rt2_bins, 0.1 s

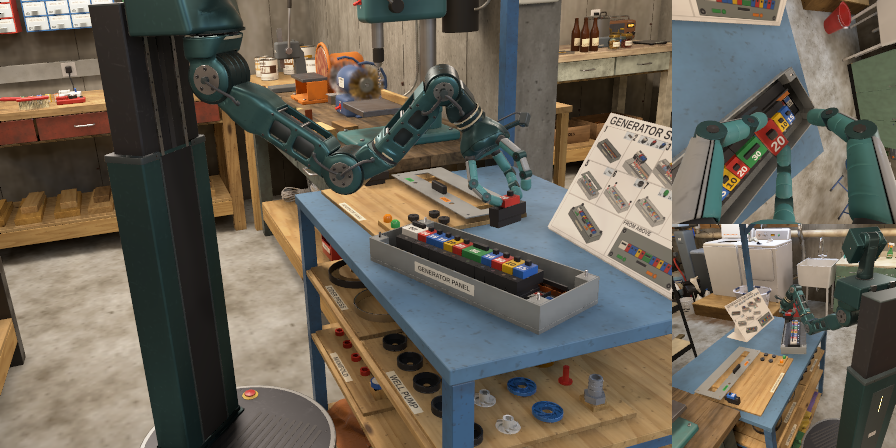R 695 30 190, 54 -31 -78, -13 -95 29, 51, tips 0 -31 153, 34 20 153, -26 15 153. Base. Camera 920 -1188 576, -42 84 -34, 90 42 -6

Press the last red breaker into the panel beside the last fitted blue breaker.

0 143 111 127 128 130 130 192 128 128 128 128 128 128 128 128 128 128 128 128
